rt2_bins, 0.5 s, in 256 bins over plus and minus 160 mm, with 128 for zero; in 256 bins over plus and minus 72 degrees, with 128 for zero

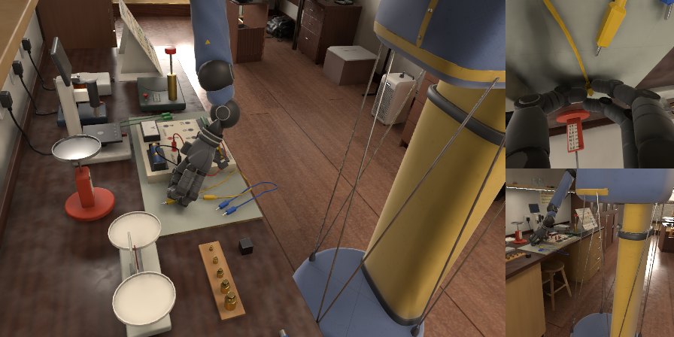R 712 -13 783, 54 24 -81, -11 97 22, 0, tips 0 -16 158, 15 11 162, -15 -1 155. Base. Camera 733 730 1431, -24 -77 -59, -97 23 9

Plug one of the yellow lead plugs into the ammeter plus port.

0 128 128 151 128 128 128 255 128 129 129 128 124 126 128 127 129 128 128 128
